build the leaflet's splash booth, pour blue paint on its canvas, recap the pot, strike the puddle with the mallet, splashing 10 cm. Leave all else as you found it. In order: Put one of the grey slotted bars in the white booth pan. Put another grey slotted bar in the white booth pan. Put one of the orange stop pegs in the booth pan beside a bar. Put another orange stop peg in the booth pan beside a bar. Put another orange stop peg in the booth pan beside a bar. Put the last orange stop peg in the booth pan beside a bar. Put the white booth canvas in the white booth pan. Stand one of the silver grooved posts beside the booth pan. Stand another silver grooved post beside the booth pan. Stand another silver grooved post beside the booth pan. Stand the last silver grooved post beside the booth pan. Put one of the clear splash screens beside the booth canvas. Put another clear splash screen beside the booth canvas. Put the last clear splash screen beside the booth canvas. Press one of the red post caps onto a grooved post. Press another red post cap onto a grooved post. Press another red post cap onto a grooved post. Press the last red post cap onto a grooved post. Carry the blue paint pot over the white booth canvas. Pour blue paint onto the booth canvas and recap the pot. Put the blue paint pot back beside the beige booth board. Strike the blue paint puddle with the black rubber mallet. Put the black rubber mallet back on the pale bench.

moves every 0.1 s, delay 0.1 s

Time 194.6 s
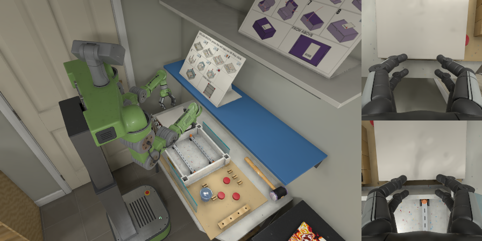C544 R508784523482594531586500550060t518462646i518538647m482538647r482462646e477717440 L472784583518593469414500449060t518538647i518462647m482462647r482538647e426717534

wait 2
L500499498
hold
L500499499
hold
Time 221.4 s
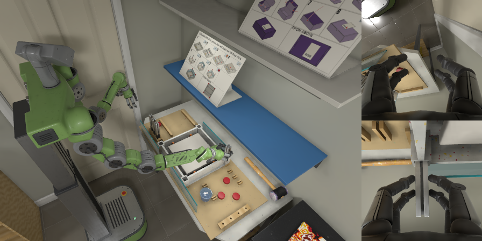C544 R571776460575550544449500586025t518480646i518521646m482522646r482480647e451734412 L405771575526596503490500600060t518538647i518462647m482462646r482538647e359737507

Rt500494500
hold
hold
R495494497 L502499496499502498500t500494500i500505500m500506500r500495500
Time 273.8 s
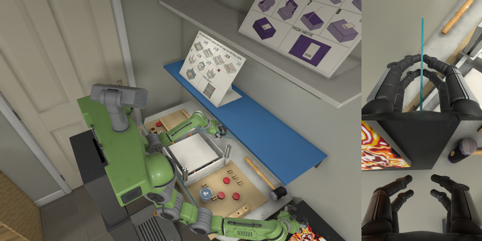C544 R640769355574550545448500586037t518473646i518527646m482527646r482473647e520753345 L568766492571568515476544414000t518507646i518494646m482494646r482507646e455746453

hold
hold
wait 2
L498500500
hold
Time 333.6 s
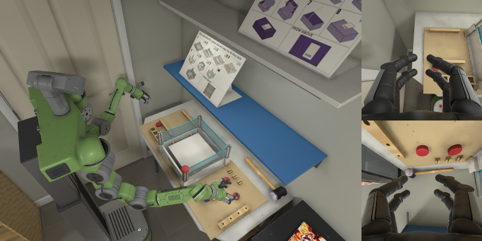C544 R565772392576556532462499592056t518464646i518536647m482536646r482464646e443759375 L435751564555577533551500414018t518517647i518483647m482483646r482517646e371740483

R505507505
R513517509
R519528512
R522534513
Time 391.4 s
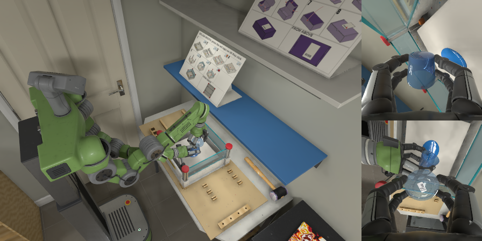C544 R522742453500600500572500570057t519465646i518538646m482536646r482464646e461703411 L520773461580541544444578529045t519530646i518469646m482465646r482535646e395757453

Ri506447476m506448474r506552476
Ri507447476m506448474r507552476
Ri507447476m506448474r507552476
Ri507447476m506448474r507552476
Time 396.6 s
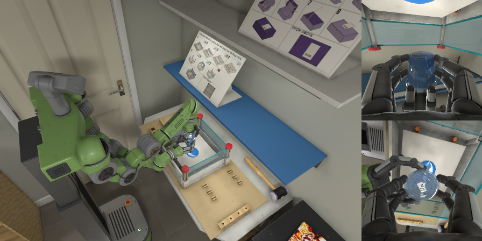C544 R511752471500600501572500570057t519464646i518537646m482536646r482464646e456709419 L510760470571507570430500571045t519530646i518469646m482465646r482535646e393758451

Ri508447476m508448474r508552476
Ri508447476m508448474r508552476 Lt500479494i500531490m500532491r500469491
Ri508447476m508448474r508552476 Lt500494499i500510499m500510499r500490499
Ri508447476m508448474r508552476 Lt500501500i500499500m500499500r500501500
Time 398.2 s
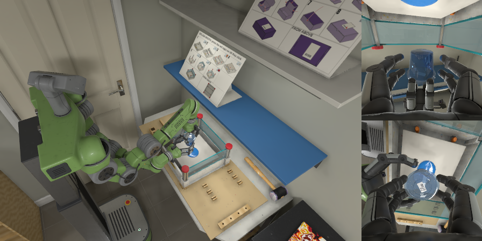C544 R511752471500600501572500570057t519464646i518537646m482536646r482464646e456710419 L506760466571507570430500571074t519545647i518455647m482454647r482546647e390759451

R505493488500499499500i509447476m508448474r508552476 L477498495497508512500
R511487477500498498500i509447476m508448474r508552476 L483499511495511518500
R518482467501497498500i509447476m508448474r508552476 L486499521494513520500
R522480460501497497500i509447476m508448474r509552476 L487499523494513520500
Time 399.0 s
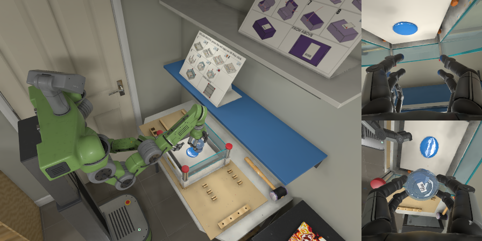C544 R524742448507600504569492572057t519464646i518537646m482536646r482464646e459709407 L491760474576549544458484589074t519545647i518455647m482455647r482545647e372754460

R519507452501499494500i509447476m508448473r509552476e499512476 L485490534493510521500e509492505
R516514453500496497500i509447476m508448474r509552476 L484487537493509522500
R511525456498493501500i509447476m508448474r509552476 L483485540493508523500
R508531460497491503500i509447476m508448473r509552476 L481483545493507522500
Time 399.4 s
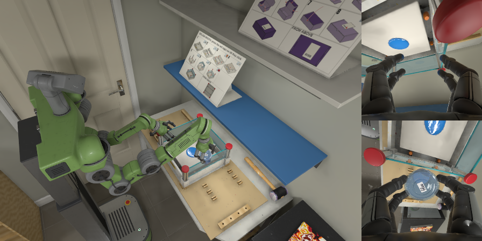C544 R532745427514599506567486573057t519464646i518537646m482536646r482464646e459714397 L485757488562573527478484596074t519545647i518455647m482455647r482545647e379749464

R504537464497490505500i509447476m508448473r509552476 L477484548493505520500
R501540467497490506500i509447476m508448473r509552476 L475485550493503517500
R498542469497490505500i509447476m508448474r509552476 L473488550493501514500e516474528
R497542471497490504500i509447476m508448474r509552476 L471491549493500511500e510478527
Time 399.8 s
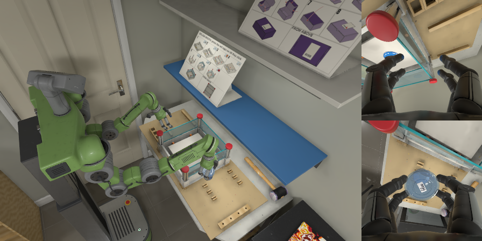C544 R535760411506600504556493583057t519464646i518537646m482536646r482464646e460722390 L475751507541590514490489599074t519545647i518455647m482455647r482545647e389736474

R496543472497490503500i509447476m508448473r509552476 L469494548494499508500e503481525
R496542475498490502500i509447476m508448473r509552476 L468496546495499506500e498484523
R496539483499493501500i509447476m508448473r509552476e499517495 L464500543496499505500e495491521
R498531492i509447476m508448473r509552476 L463502540498499503500e492495518
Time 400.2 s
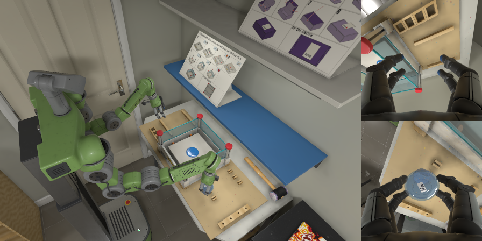C544 R534779399500600501543499590057t519464646i518537646m482536646r482464646e459733385 L462749528529596505491498600074t519545647i518455647m482455647r482545647e390727485

R499523497499499500500i509447476m508448473r509552476 L467504533499499502500
R498516499i509447476m508448473r509552476 L473505524499499501500
R499507500i509447476m508448473r509552476 L485501512
Ri509447476m508448473r509552476
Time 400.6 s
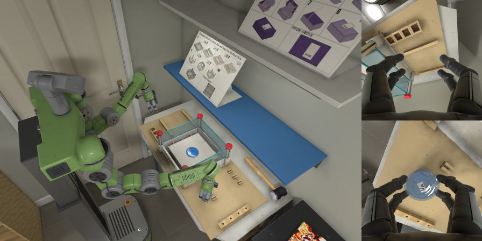C544 R534790397499600500540500592057t519464646i518537646m482536646r482464646e459737385 L449751542526597502490501599074t519545647i518455647m482455647r482545647e386726490

Ri509447476m508448473r509552476
Ri509447476m508448473r509552476
Ri509447476m508448473r509552476
Ri509447476m508448473r509552476
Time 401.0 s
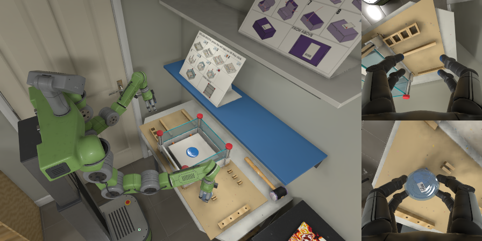C544 R534790397499600500540500592057t519464646i518537646m482536646r482464646e458737385 L447751543526597502490501599074t519545647i518455647m482455647r482545647e386726491

Ri509447476m508448473r509552476 L500500500
Ri509447476m508448473r509552476 L500500499
Ri509447476m508448473r509552476
Ri509447476m508448473r509552476
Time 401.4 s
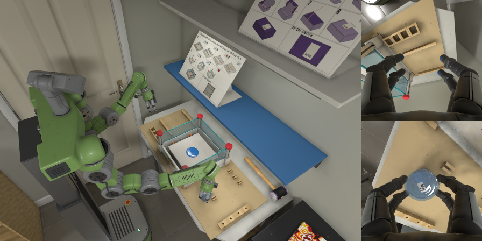C544 R534790397499600500540500592057t519464646i518537646m482536646r482464646e458737385 L448751543526597502490501599074t519545647i518455647m482455647r482545647e386726491

Ri509447476m508448473r509552476
Rt499537487i507448477m507449474r507551477
Rt499518496i503473494m503473493r503526494
Rt500499500i500500501m500500501r500500501
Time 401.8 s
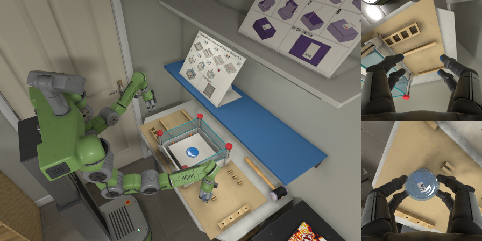C544 R534790397499600500540500592057t519464646i518537646m482536646r482464646e458737385 L448751543526597502490501599074t519545647i518455647m482455647r482545647e386726491

Ri500501500m500501500r500499500
Rt500499500i500501500m500501500r500499500
Rt500499500i500501500m500501500r500499500
Rt500498500i500502500m500502500r500498500
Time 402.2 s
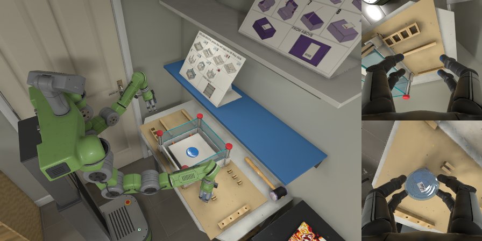C544 R534790397500600500540500592063t519462646i518540646m482539646r482460646e458737385 L448751543526597502490501599074t519545647i518455647m482455647r482545647e386726491

Rt499492500i500507500m500507500r500494500
Rt499492500m500507500r500493500
Rt499495500i500503500m500505500r500495500
Rt500500501m500501500r500499500
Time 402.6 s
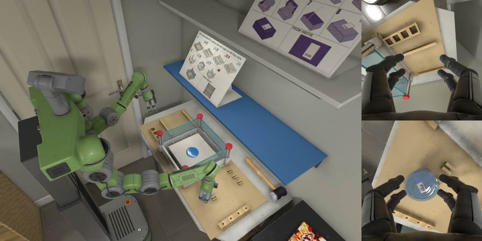C544 R534791397499600500540500592074t518455646i518545646m482544647r482456646e458738385 L448751543526597502490501599074t519545647i518455647m482455647r482545647e386726491

R499492500501501500500t500500501m500501500 L494499506500500496500
R499481500502502500500 L487499517501500490500
R501478499506508499500 L479501530502500483500
R503483498512517499500 L472501540502500476500
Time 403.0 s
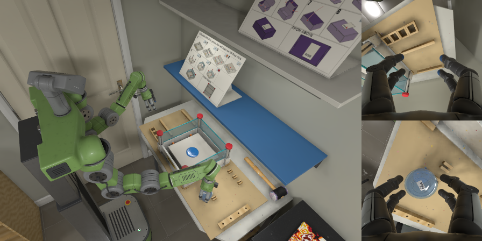C544 R534787397499600502541499591076t518454647i518546646m482546647r482454646e458736384 L446751546532595503490501599074t519545647i518455647m482455647r482545647e384728491

R506487498517524500500 L472501540502500476500
R510488497520526500500 L477500533503500480500
R515489497521527500500 L486500521502499487500
R518489497520527500500 L494500508
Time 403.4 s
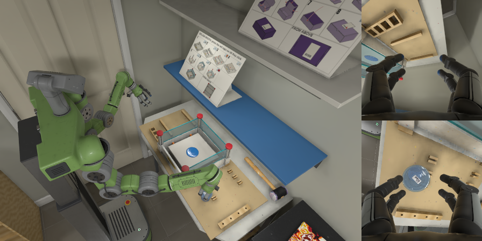C544 R537781397504597523567480571076t518454647i518546646m482546647r482454646e458733379 L436751562560580505490501600074t519545647i518455647m482455647r482545647e374737496

R520488497520528499500 L499499500501500499500
R522489498520528499500
R522490498520528499500
R521491498519528499500
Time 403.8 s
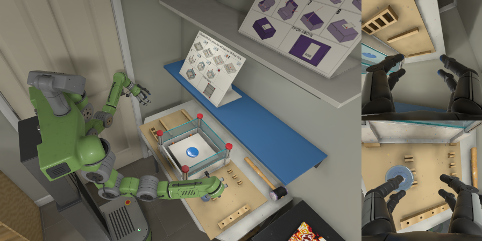C544 R546776397519587546589465530076t518454647i518546646m482546647r482454646e458733374 L435751565564577506490501600074t519545647i518455647m482455647r482545647e372738496

R520494496519528499500
R520495496520527499500
R520496495520528499500
R519497495520528499500
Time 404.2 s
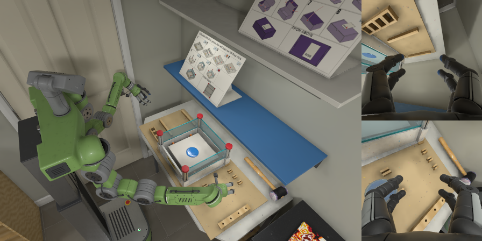C544 R556773396541572557591463482076t518454647i518546646m482546647r482454646e454736371 L435751565564577506490501600074t519545647i518455647m482455647r482545647e372738496

R518497494519528499500
R517498494519528499500
R516498495519527499500
R515498495519527498500
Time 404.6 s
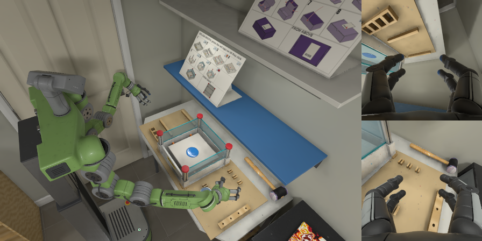C544 R565771394564555553574475437076t518454647i518546646m482546646r482454646e449741371 L435751565564577506490501599074t519545647i518455647m482455647r482545647e372738496

R513498496516523498500
R509498497512518499500
R505499498508511499500
R501500500503505499500
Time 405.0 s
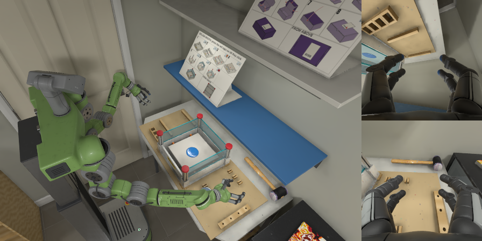C544 R572770392580543541548493413076t518454647i518546646m482546647r482454646e445744374 L435751565564577506490501599074t519545647i518455647m482455647r482545647e372738496

hold
hold
R499499499
B503498500
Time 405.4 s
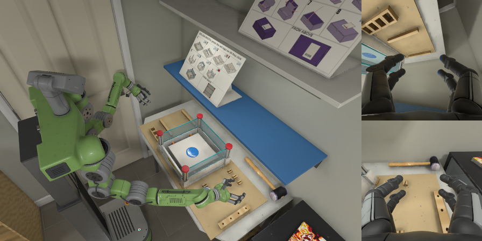C544 R572770392582542538544495411076t518454647i518546646m482546646r482454646e444745374 L435751565564577506490501600074t519545647i518455647m482455647r482545647e372738496

B512493500
B523487500
B534481500
B542476500
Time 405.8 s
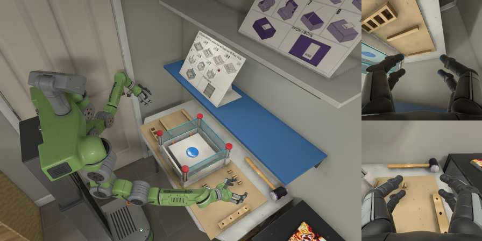C544 R576769392583541538544494411076t518454647i518546646m482546646r482454646e449745374 L439750565564576506490501599074t519545647i518455647m482455647r482545647e378738496

B548472501
B551471501
B550472501
B546474500
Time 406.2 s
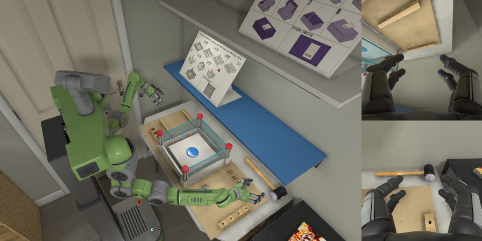C544 R601770392582542539545495411076t518454647i518546646m482546646r482454646e472745374 L463751565564577506490501599074t519545647i518455647m482455647r482545647e401738497

B540477500
B532482500
B521489501
B509495500
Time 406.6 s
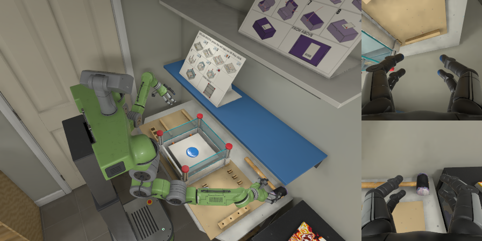C544 R621771393582542539545495411076t518454647i518546646m482546647r482454646e492745375 L483751565564577506490501599074t519545647i518455647m482455647r482545647e420738497

hold
hold
hold
hold
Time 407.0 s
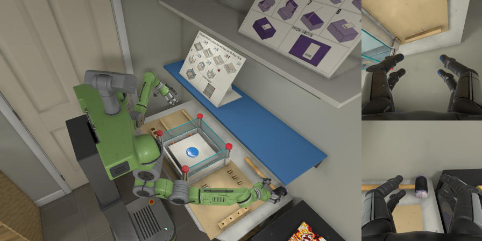C544 R623770393582541539545495411076t518454647i518546646m482546647r482454646e494745375 L485751565564577506490501599074t519545647i518455647m482455647r482545647e423738497

hold
hold
hold
hold
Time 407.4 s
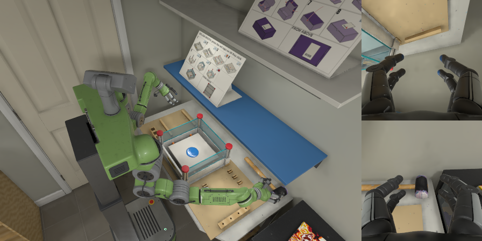C544 R624770393582542539545495411076t518454647i518546646m482546646r482454646e495745375 L486751566564577506490501599074t519545647i518455647m482455647r482545647e423738497

hold
R499512497
R500527495500501500500
R499541495
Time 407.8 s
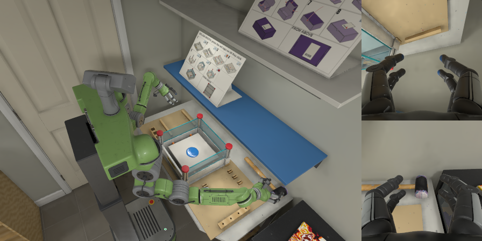C544 R623772392582542539545495411076t518454647i518546646m482546647r482454646e495745375 L485751566564577506490501599074t519545647i518455647m482455647r482545647e423738497

R499547497
R498544499
R499532499
R499518500
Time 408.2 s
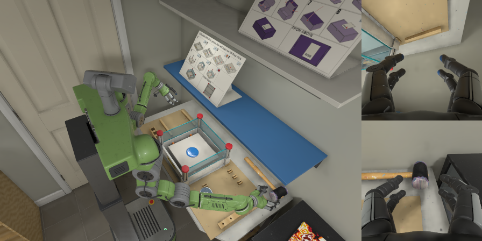C544 R623790391582542538544495410076t518454647i518546646m482546646r482454646e496751375 L485751565564577506490501599074t519545647i518455647m482455647r482545647e423738497

hold
hold
hold
R505502504
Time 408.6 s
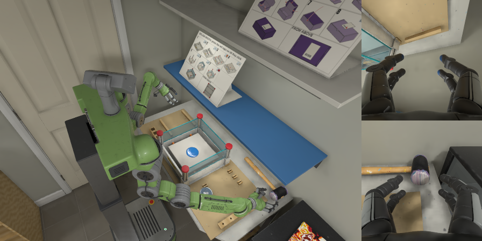C544 R623795391583542538544495410076t518454647i518546646m482546646r482454646e496753375 L485751565564577506490501599074t519545647i518455647m482455647r482545647e423738497

R511506508500499500500
R515507510
R516508509
R516507508
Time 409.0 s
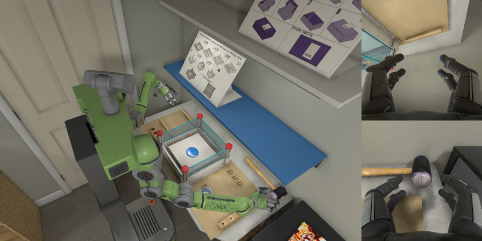C544 R627797394582542539545495411076t518454647i518546646m482546646r482454646e501752375 L485751566564577506490501599074t519545647i518455647m482455647r482545647e423738497

R514507507
R508504504
hold
hold
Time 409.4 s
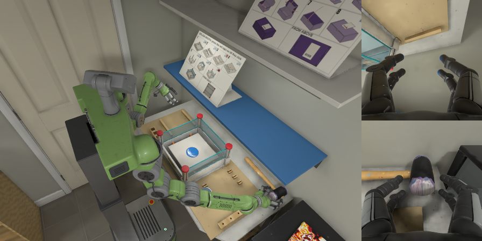C544 R633800397582542539545495411076t518454647i518546646m482546647r482454646e508751376 L485751566564577506490501599074t519545647i518455647m482455647r482545647e423738497

Rt500502499i500497500m500497500r500503500
Rt500508499i500491500m500491500r500509500
Rt500511500i500488500m500488500r500512500
Rt500512500i500488500m500488500r500512500
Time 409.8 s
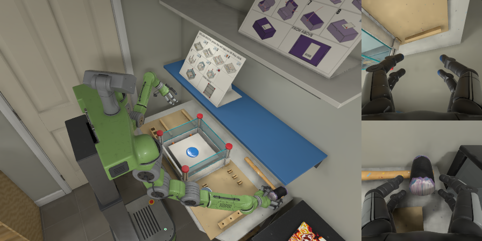C544 R633800397582542539545495411070t518456646i518543646m482543647r482457646e508751376 L485751565564577506490501599074t519545647i518455647m482455647r482545647e423738497

Rt500512500i500488500m500488500r500512500
Rt500512500i500488500m500488500r500512500
Rt500512500i500488500m500488500r500512500
Rt500501500i500498500m500499500r500501500
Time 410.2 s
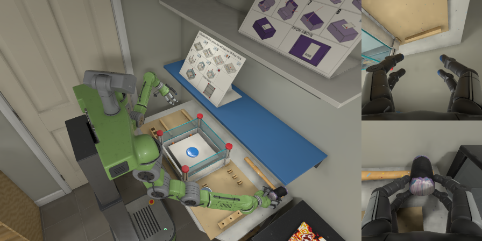C544 R633800397582542539545495411044t518470647i518531647m482529647r482471647e508751376 L485751565564577506490501599074t519545647i518455647m482455647r482545647e423738497

Rt500510496i500483495m500484495r500515495
Rt500521492i500468488m500469488r500530488
Rt500528488i500460481m500461481r500539481
Rt500527489i500461482m500462482r500538482
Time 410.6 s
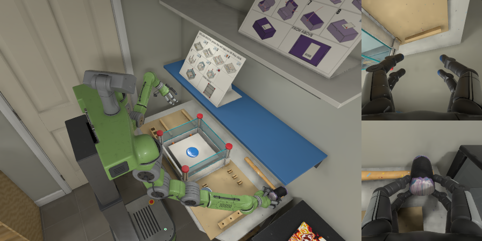C544 R633800397582542539545495411041t519472646i518529647m482528647r482472646e508751376 L485751565564577506490501599074t519545647i518455647m482455647r482545647e423738497

R499499499500500501500m500463483
Rr500537483
hold
R498498499
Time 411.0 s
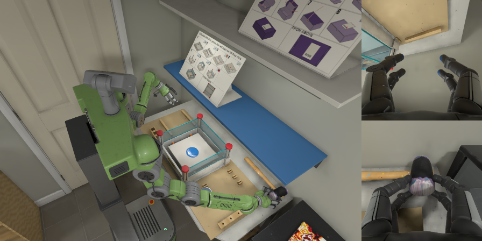C544 R634800397582542539545495411039t519473646i518529646m482527646r482473646e508751376 L485751566564577506490501599074t519545647i518455647m482455647r482545647e423738497

R496489498
R493477496
R491466494498497500500
R490458493495494500500t498523491
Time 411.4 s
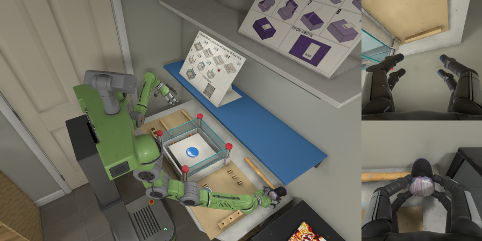C544 R632797397582543539545495411036t520475645i518527646m482526646r482472646e506750376 L486751565564577506490501599074t519545647i518455647m482455647r482545647e423738497

R486450492492490500500
R482446491490486500500
R478446488488484500500
R474450487486483501500
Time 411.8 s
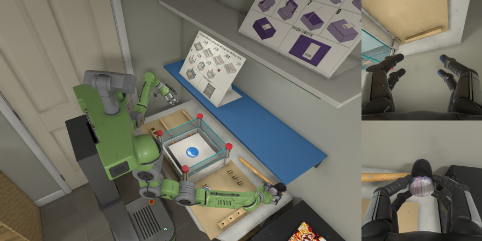C544 R626779394576549544557485419036t520475645i518527646m482526645r482472646e502744374 L485751565564577506490501599074t519545647i518455647m482455647r482545647e423738497

R468454486486482501500
R464457487485481501500
R461459489484481501500
R460460493484481502500
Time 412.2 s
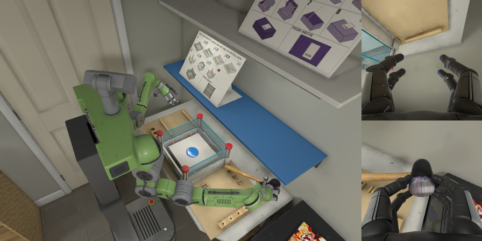C544 R612762388562561549575471441036t520475645i518527646m482526645r482472646e498737371 L485751565564577506490501599074t519545647i518455647m482455647r482545647e423738497

R458462499484481503500e499488499 Le501499501
R457463503485482503500e501494501 Le501499502
R458463507487483503500
R461462509489485503500
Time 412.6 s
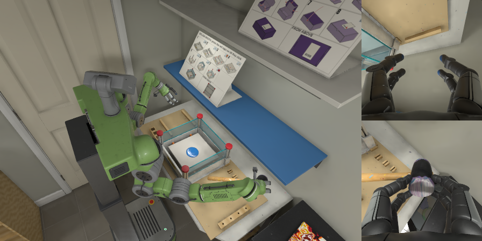C544 R595747387548575547588462470036t520475645i518527646m482526645r482472646e496733371 L485751565564577506490501599074t519545647i518455647m482455647r482545647e423738497

R468466509491488502500i501463483m501464484r501538483
R476472507494491502500i501463483m501464484r501538483
R487483504497494501500i501463483m501464485r501538483
R496492501i501463482m501464484r501538483
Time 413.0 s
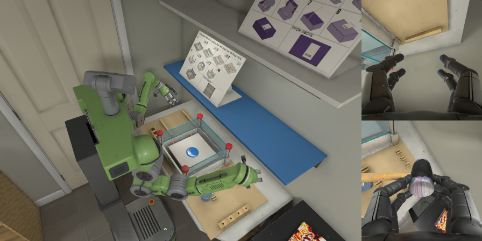C544 R581734390538582542592462491036t520475645i518527646m482526645r482472646e495727373 L485751566564577506490501599074t519545647i518455647m482455647r482545647e423738497

Ri501463482m501464484r501538483
Ri501463482m502464484r501538483
Ri502463483m502464485r502538483
Ri502463483m502464485r502538483 B493502500
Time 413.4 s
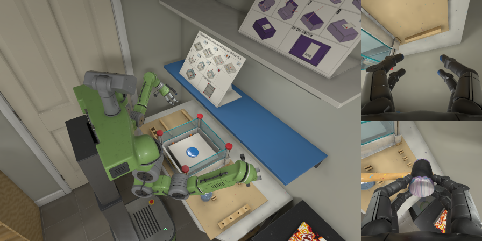C544 R580733390537583542592462494036t520475645i518527646m482526645r482472646e495726373 L486751565564577506490501599074t519545647i518455647m482455647r482545647e423738497

Ri502463482m502464484r502538482 B481506500
Ri502463482m502464484r502538482 B467511500
R491493498501500500500i502463482m502464484r502538482 B455514499
Ri502463482m502464484r502538482 B447517499
